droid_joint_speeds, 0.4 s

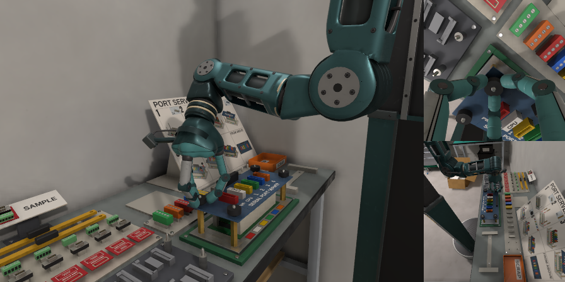R joints 65 -2 103 41 -109 85, 254 -216 90, 0 0 -100, -75 -66 0, 21, tips 0 -19 151, 16 9 151, -16 9 151. Torso joints 813. Base. Camera 415 270 320, -35 -91 -22, -93 37 -3

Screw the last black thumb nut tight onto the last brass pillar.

[-0.08, -0.36, 0.34, -0.32, 1.23, 1.57, 0.96, 0.000, -0.006, 0.004, 0.006, 0.004, 0.006, -0.007, 0.005, 0.005, 0.000, 0.000, 0.000, 0.000]
